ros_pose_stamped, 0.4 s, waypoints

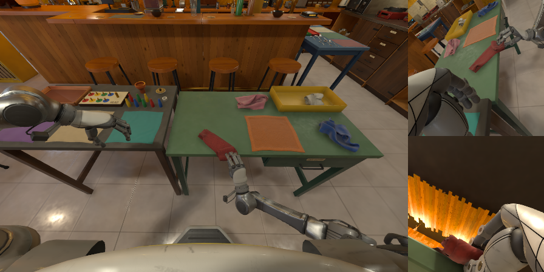R 499 -127 809, 97 24 -10, 10 2 100, 8, tips 16 37 135, 26 60 137, 7 62 137, -11 57 133. L 451 342 1003, 0 1 -100, -50 87 0, 71, tips 12 -8 134, 25 -94 136, 6 -95 135, -12 -95 131. Base. Head 0 50. Camera 129 1 1415, 64 0 -77, 0 -100 0
right_pose: {position: {x: 0.4992, y: -0.1271, z: 0.8087}, orientation: {x: 0.457, y: 0.584, z: 0.528, w: 0.414}}
right_gripper: {position: 0.0075}
right_thumb: {thumb_x: 0.0163, thumb_y: 0.0372, thumb_z: 0.1351}
right_index: {index_x: 0.0260, index_y: 0.0604, index_z: 0.1371}
right_middle: {middle_x: 0.0065, middle_y: 0.0615, middle_z: 0.1369}
right_ring: {ring_x: -0.0112, ring_y: 0.0574, ring_z: 0.1325}
left_pose: {position: {x: 0.4507, y: 0.3417, z: 1.0027}, orientation: {x: -0.259, y: 0.966, z: 0.002, w: 0.001}}
left_gripper: {position: 0.0707}
left_thumb: {thumb_x: 0.0115, thumb_y: -0.0076, thumb_z: 0.1341}
left_index: {index_x: 0.0252, index_y: -0.0944, index_z: 0.1355}
left_middle: {middle_x: 0.0064, middle_y: -0.0945, middle_z: 0.1351}
left_ring: {ring_x: -0.0115, ring_y: -0.0949, ring_z: 0.1312}
base: {forward: 0.0000, left: 0.0000, turn_left: 0.000}
head: {pan: -0.002, tilt: 0.871}

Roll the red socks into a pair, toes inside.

right_pose: {position: {x: 0.4991, y: -0.1267, z: 0.8086}, orientation: {x: 0.463, y: 0.595, z: 0.518, w: 0.404}}
right_gripper: {position: 0.0000}
right_thumb: {thumb_x: 0.0182, thumb_y: 0.0586, thumb_z: 0.1277}
right_index: {index_x: 0.0229, index_y: 0.0460, index_z: 0.1316}
right_middle: {middle_x: 0.0060, middle_y: 0.0538, middle_z: 0.1332}
right_ring: {ring_x: -0.0113, ring_y: 0.0524, ring_z: 0.1305}
left_pose: {position: {x: 0.4513, y: 0.3416, z: 1.0030}, orientation: {x: -0.259, y: 0.966, z: 0.002, w: 0.001}}
left_gripper: {position: 0.0715}
left_thumb: {thumb_x: 0.0113, thumb_y: -0.0077, thumb_z: 0.1341}
left_index: {index_x: 0.0250, index_y: -0.0949, index_z: 0.1356}
left_middle: {middle_x: 0.0058, middle_y: -0.0949, middle_z: 0.1353}
left_ring: {ring_x: -0.0115, ring_y: -0.0951, ring_z: 0.1312}
base: {forward: -0.0003, left: 0.0001, turn_left: 0.000}
